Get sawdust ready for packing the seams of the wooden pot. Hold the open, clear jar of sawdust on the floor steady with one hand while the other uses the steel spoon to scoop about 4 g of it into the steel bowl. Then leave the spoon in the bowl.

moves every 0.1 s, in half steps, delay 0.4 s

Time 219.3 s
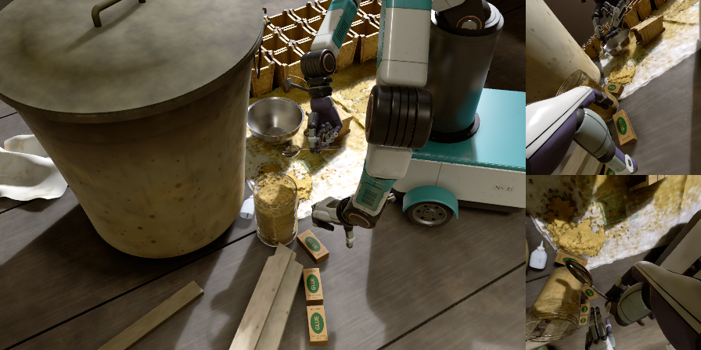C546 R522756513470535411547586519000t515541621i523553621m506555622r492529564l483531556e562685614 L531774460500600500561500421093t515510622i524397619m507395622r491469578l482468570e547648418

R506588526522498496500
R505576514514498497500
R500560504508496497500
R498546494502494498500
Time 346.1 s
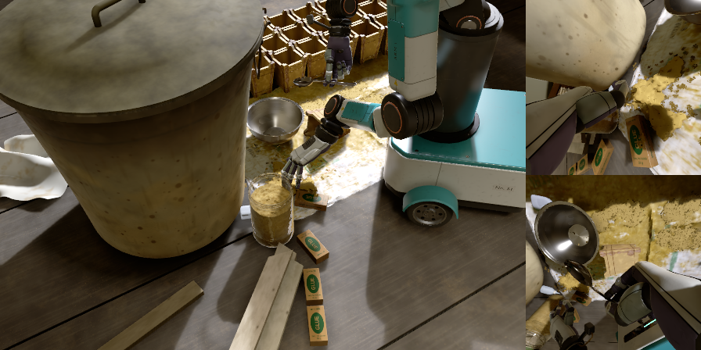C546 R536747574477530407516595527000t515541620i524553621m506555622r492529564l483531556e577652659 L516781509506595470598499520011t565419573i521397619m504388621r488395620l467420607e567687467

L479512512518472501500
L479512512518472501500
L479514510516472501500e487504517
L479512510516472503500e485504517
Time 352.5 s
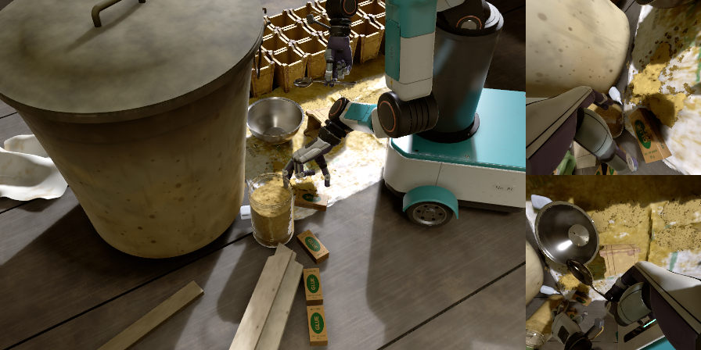C546 R536747574477530407516595527000t515541620i523554621m506555622r492529564l483531556e577652659 L517782506500588453600500500093t516509622i524397619m506395623r491468579l481468572e565687468

Rt501510497m500497499
hold
hold
hold
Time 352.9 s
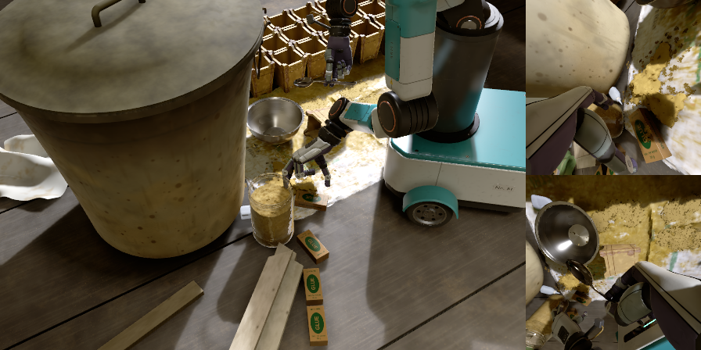C546 R536747574477530407516595527000t515541620i523554621m506555622r492529564l483531556e577652659 L517782506500588453600500500093t515510622i524397619m506395623r491469578l481468571e565687468

hold
hold
hold
hold
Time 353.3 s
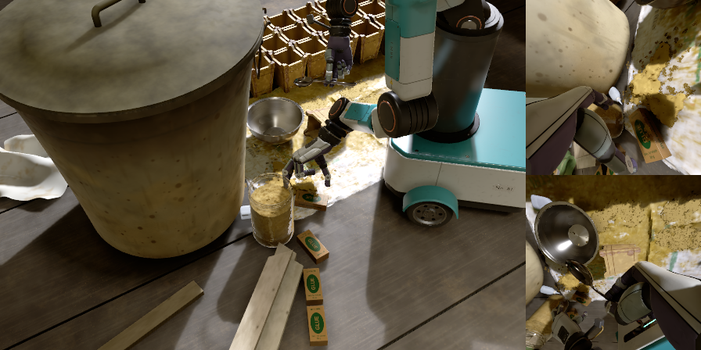C546 R536747574477530407516595527000t515541621i523554621m506555622r492529564l483531556e577652660 L517782506500588453600500500093t515510622i524397619m506395623r491469578l481468571e565687468

hold
hold
L504508498500508500500
L510520497498516500500
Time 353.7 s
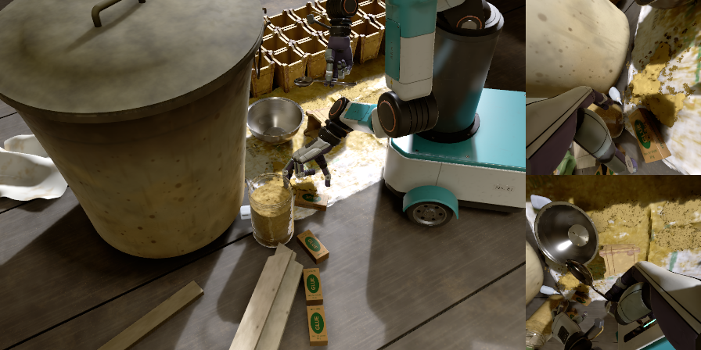C546 R536747574477530407516595527000t515541621i523554621m506556622r492529564l483531556e577652660 L517782506500588453600500500093t515510622i524397619m506395623r491469578l481468571e565687468

L516530497496522500500
L516534499496526500500
L512536497498520500500
L508536497498512500500
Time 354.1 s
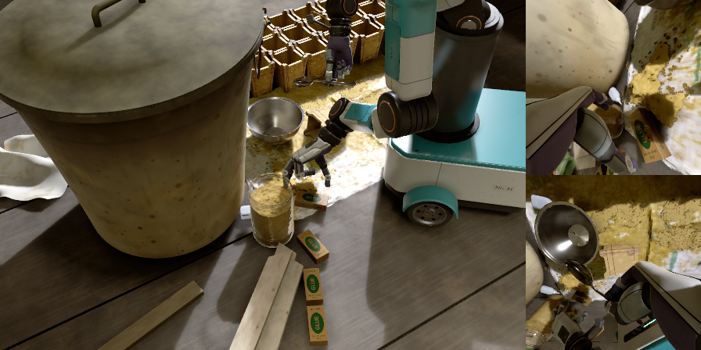C546 R536747574477530407516595527000t515541621i523554621m506556622r492529564l483531556e577652660 L517782506499588453600500497093t515510622i524397619m506395623r491469578l481468571e565687467

L506534500500506500500
L502530500
L500526500
L500522500500500500500
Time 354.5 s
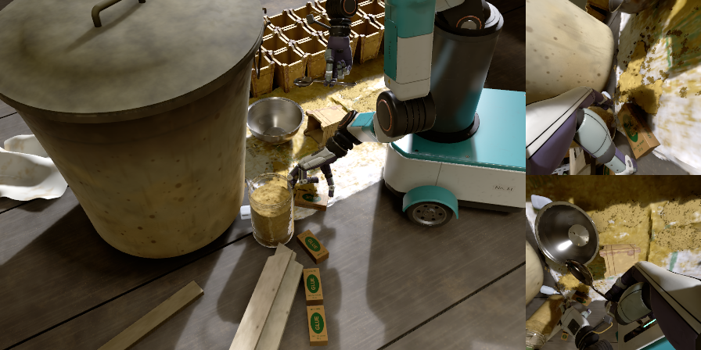C546 R536747574477530407516595527000t515541621i523554621m506556622r492529564l483531556e577652660 L520790505491587451598500481093t515510622i524397619m506395623r491469578l481468571e564688468

L500512500
hold
hold
hold
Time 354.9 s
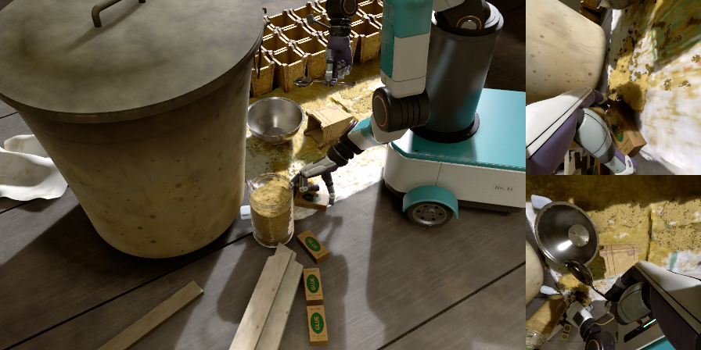C546 R536747574477530407516595527000t515541621i523554621m506556622r492529564l483531556e577652660 L520796505489587451598500478093t515510622i524397619m506395623r491469578l481468571e563689474

hold
hold
L500500502
hold
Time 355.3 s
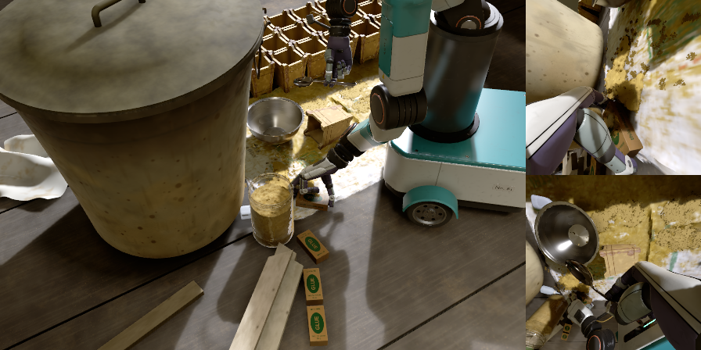C546 R536747574477530407516595527000t515541621i523554621m506556622r492529564l483531556e577652659 L520798505489587451598500478093t515510622i524396619m506395623r491469578l481468571e562689476

hold
Lt500497500i500501500m500503500
Lt500494500i500505501m500506500
Lt500494500i500507502m500506500
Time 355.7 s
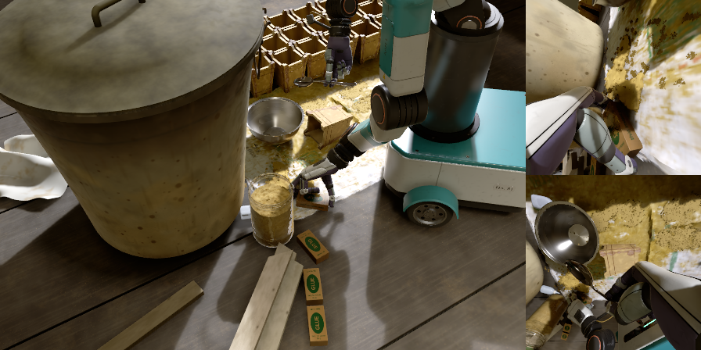C546 R536747574477530407516595527000t515541621i523554621m506556622r492529564l483531556e577652659 L520798505489587451598500478093t515510622i524396619m506395623r491469578l481468571e562689476

Lt500499500i500499500m500506500
Lt500498500i500503501m500501500
Ri499493497m500496498 Lt500493501i499519504m500502501r500500499l501500499
Lt500488502i499523504m500504501r500501496l502501496
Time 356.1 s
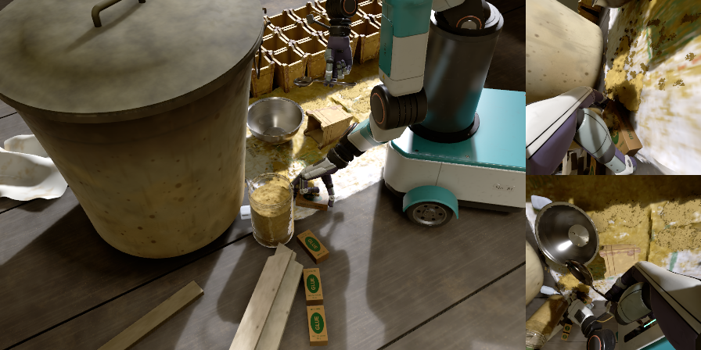C546 R535747574477530408516595527000t515541621i523554621m506556622r492529564l483531556e577652660 L520799505489587451598500478093t515508622i524398619m506398623r491469578l481468571e562689476

Li499518503
Lt501486502i499513502r500501496l502501496
Lr500501496l502500496
Lt502486502r500501496l501500496
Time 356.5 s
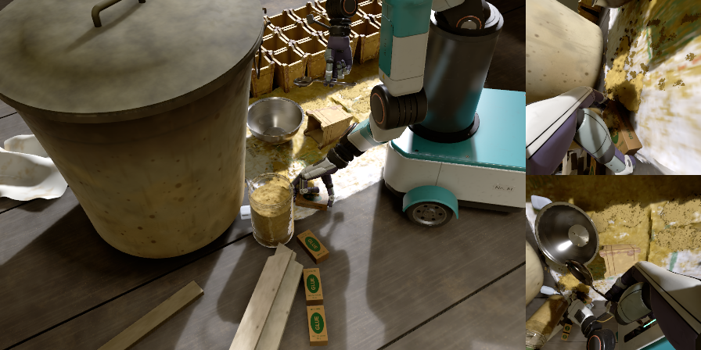C546 R535747574477530408516595527000t515541621i524554621m507555622r492529564l483531556e577652660 L520799505489587451598500478091t515507622i524400620m506402623r491469578l482468570e562689476

Lr500501496l501501496
Lt503486502r500501496l501501496
L500498498r500501496
Lr500501496l500500498
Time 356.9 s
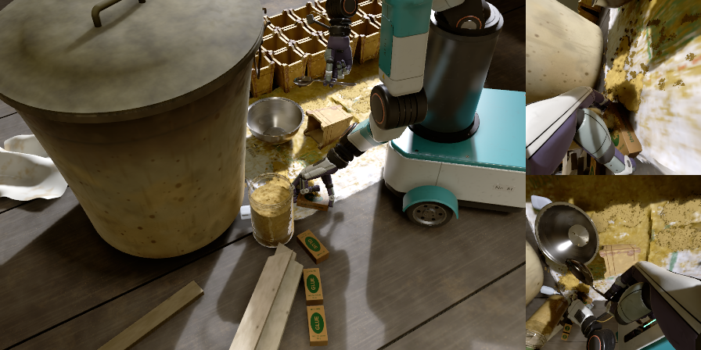C546 R535747574477530408516595527000t515541621i524554621m507555622r492529564l483531556e577652660 L520799505489587451598500478088t514509622i524406622m506406624r492470574l483469565e562689476

Lr500501496
Rt502510496 L500500500
Lt501485502r500500497l500499499
hold
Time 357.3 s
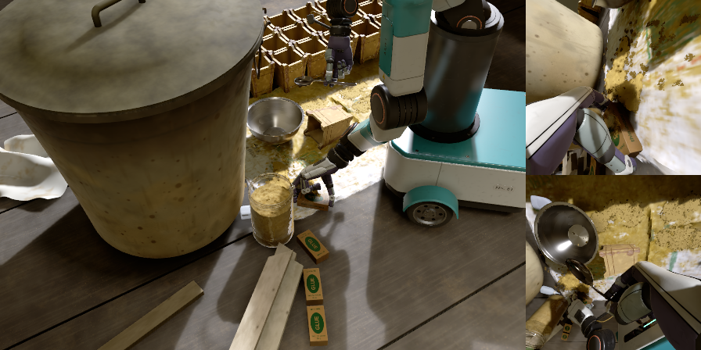C546 R536747574477530408516595527000t515542621i524554621m507555622r492529564l483531556e577652660 L520798505489587451598500478088t515509622i524406622m506406624r492471569l484470560e562689476

hold
Lr500499497
hold
hold
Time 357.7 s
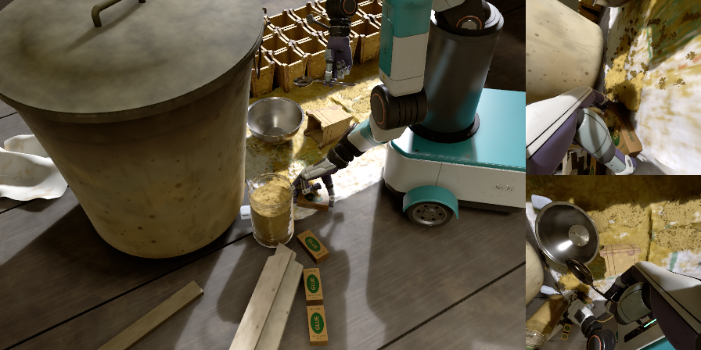C546 R535747574477530407516595527000t516541621i524554621m507555622r492529564l483531556e577652659 L520798505489587451598500478088t515509622i524406622m506406624r492472567l483470558e562689476

hold
hold
hold
hold
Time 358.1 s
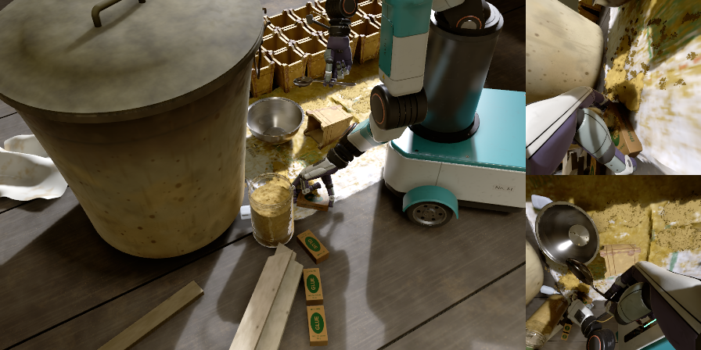C546 R535747574477530407516595527000t516542621i524554621m507555622r492529564l483531556e576652659 L520798505489587451598500478088t515509622i524406622m506406624r492471564l483469557e562689476

hold
hold
Lt503484502l501500500
hold
